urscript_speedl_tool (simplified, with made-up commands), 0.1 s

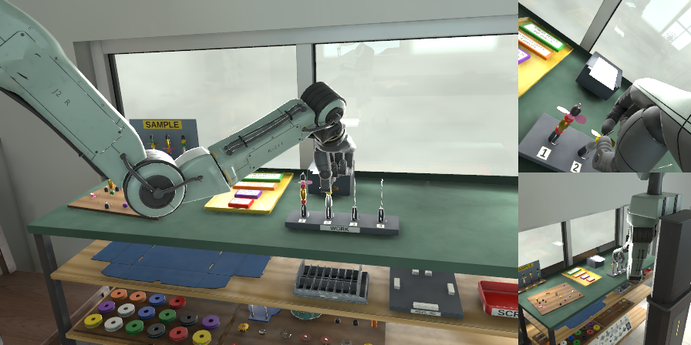R 143 374 947, 2 100 5, 38 -5 92, 0, tips 22 43 129, 25 67 131, 9 53 81, -14 50 72. Base. Camera 466, -2 32 95, 100 6 0

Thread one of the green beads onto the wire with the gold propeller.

speedl(in_tool([0.000, 0.000, 0.000, 0.00, 0.00, 0.00]), a=5)
rq_move(240)
set_thumb([0.000, 0.000, 0.000])
set_index([0.000, 0.012, 0.000])
set_middle([-0.005, 0.000, 0.018])
set_ring([0.000, -0.002, 0.018])
set_base([0.000, 0.000, 0.00])
